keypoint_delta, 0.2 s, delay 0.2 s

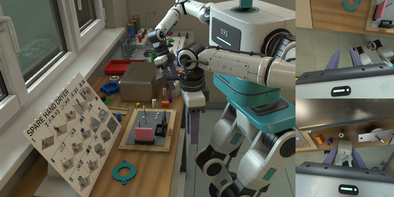R 84 701 1348, 30 94 -16, 46 0 89, 55. L 94 567 749, 0 100 0, -6 0 100, 40. Base. Camera 764, -4 50 87, 100 8 0

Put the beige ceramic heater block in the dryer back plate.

R500495499505500508496500492 L500499498502501499499500499 B500500500
